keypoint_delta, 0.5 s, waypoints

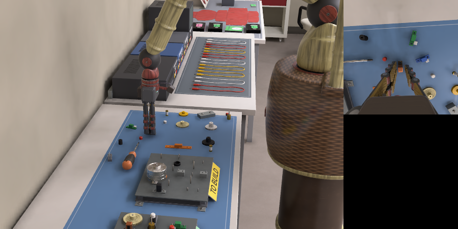R -81 818 1724, 0 100 1, 16 -1 99, 25. Base. Camera 847, 0 41 91, 100 0 0

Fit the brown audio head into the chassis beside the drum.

R500500500504500517498500482 B500500500
